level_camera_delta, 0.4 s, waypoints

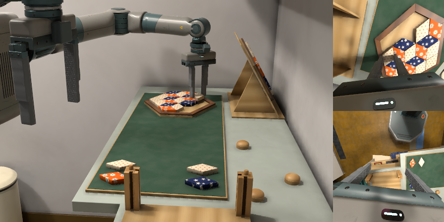R -216 236 724, 0 100 0, 37 0 93, 128. L 125 452 1546, 0 100 0, -92 0 -40, 40. Base. Camera 500, 0 32 95, 100 0 0

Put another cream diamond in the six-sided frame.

R500500500 L500503500500500500461
